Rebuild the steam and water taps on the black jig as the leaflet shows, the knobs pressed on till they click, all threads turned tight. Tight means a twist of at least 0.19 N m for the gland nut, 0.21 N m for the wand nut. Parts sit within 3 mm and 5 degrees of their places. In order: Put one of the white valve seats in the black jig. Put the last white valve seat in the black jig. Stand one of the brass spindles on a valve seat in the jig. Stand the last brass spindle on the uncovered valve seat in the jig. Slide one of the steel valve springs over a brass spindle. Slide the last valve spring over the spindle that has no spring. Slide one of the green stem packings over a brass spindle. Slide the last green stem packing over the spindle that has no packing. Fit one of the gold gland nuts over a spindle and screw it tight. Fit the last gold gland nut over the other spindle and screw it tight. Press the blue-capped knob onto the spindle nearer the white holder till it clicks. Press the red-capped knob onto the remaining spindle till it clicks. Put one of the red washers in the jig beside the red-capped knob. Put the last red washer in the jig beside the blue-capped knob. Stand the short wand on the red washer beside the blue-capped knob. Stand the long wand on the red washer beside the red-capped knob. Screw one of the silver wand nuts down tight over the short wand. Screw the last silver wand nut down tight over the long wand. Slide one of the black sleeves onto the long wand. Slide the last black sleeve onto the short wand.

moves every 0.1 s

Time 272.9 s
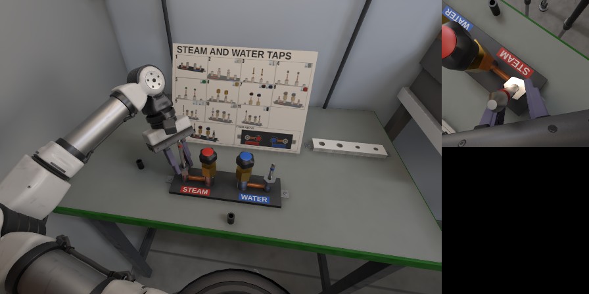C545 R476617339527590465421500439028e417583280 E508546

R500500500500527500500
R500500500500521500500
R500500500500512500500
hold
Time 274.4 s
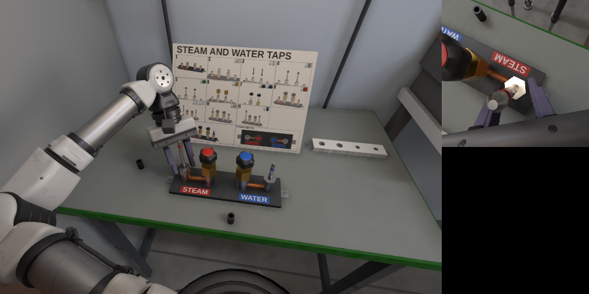C545 R476617339523590463416500446038e419584283 E508546

R500500500500464500500
R501501500500459500500
R501501500500454500500
R500500500500449500500
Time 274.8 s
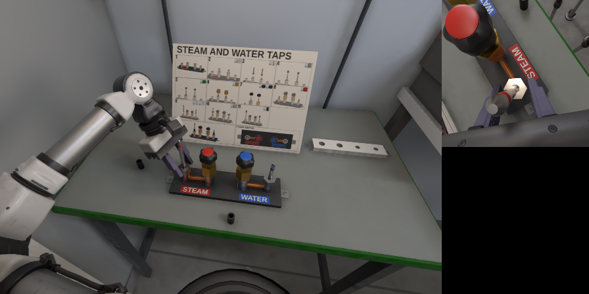C545 R476618339540590482461499408038e414585270 E508546

R500500500500447500500e492453447
R500500501500448500500
R499500500500450500500
R500501501501455499500
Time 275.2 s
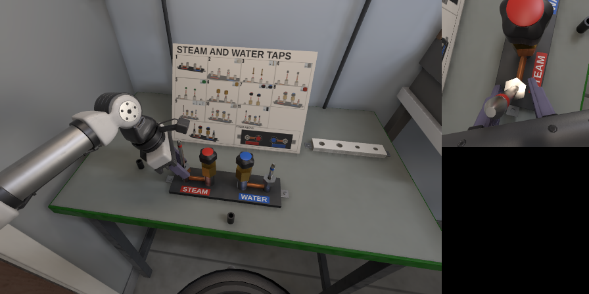C545 R476618340540590515535499406038e412569250 E508546

R499501501500461499500
R500500500500466499500
R500500500500472500483
R500500500500483500500
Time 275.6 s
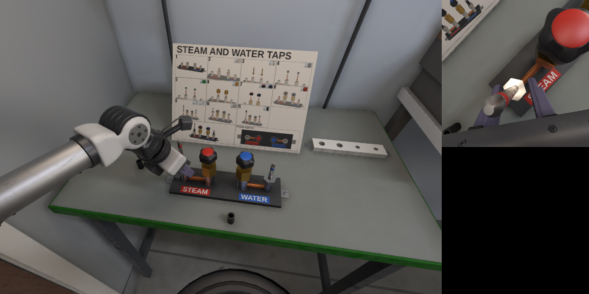C545 R476618340528590533576500436038e414559242 E508546

hold
hold
hold
hold
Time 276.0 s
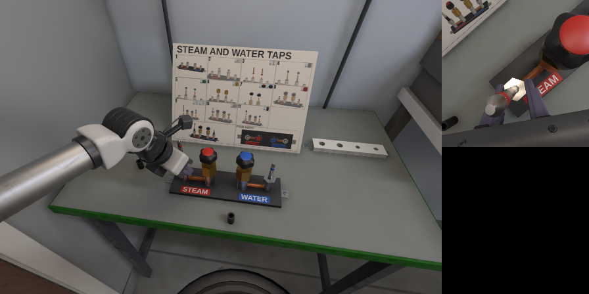C545 R476618340527590534580499440028e415558241 E508546

R500500500500502500500
R500500500500510500500
R500500500500519500490
R500500500500526500500
